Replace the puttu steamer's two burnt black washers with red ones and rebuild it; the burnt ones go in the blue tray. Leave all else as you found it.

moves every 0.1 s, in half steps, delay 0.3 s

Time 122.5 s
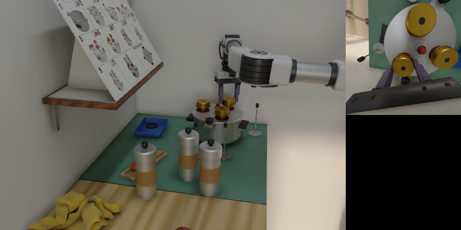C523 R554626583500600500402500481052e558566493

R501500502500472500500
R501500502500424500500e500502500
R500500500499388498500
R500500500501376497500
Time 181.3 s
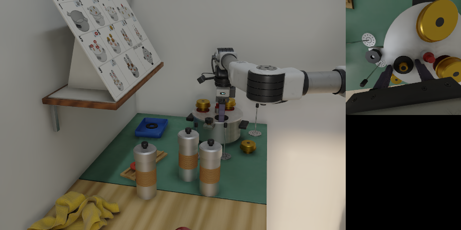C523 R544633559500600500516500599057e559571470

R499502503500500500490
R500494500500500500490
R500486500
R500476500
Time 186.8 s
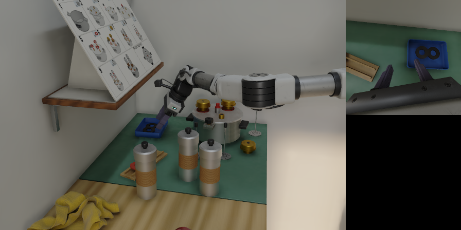C523 R486642558447585504487488598061e558577475

R443504366485452510500
R446510386487458510500
R459520418489468510500
R474522450493482508500
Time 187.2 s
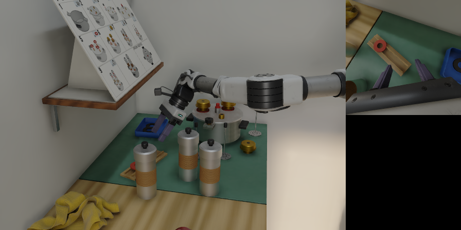C523 R481642529447582476454496589061e559576469

R488512479497492504500
hold
hold
hold
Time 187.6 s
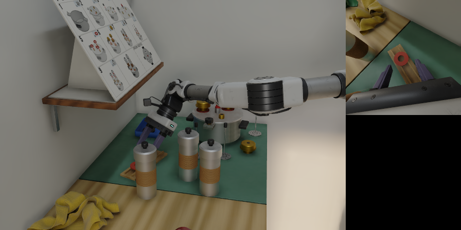C523 R473645514449577461438498579061e559578470

hold
hold
R492516488
R483530477
R477540471
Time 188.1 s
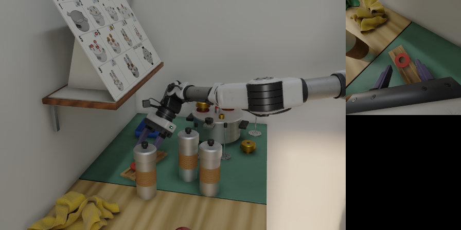C523 R473645514449577461438498578061e559578470

R476536478
R481530483
R486520489
R492512493
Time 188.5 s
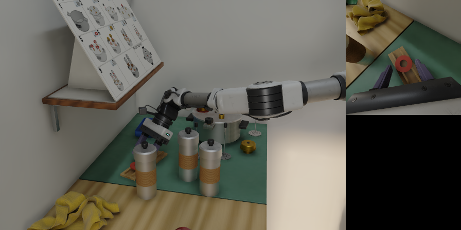C523 R470652509449577461438499578061e559582470

hold
hold
R501500502500500500460
R500500500500500500460
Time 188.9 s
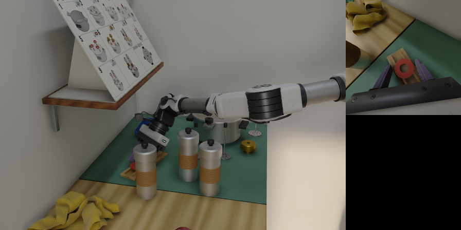C523 R468655508449577461438499578061e559584471

R500500500500500500460
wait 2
R500500500500500500460
R500498500500500500490
R500490500500500500490
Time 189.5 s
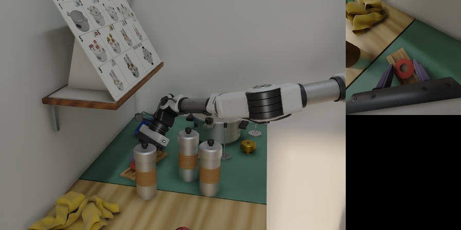C523 R468655508449577461438499578051e559584471

R500480500500500500490
R500476500
R500478500
R500486500
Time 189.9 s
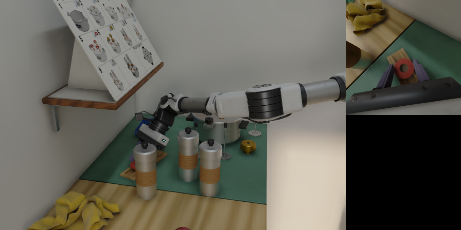C523 R468653508449577461438499578050e559583470

R500492500
hold
hold
hold
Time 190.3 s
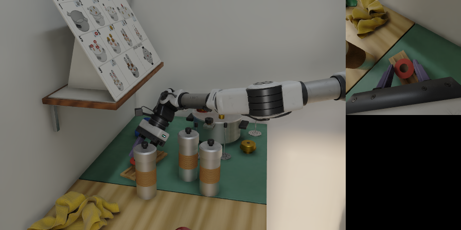C523 R468650508449577461438499578050e559581470

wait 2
R520484519497512495500
R542468538498524490500
R562452552498534486500
R569448558497540484500
R574446562499544485500
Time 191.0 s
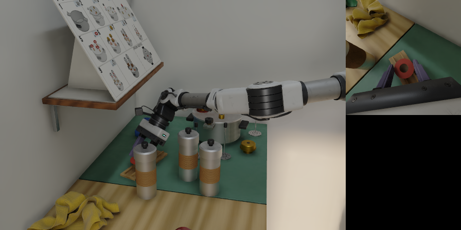C523 R470648510449577463442501582050e560578467

R574444562501546488500
R576444557505546491500
R578444556507544492500
R581444550512540492500
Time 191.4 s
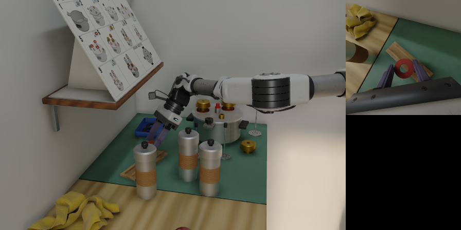C523 R485636524448583479471506596050e561570460

R587444547516538492500
R593450542520538495500
R597460540521538497500
R600478539518540500500
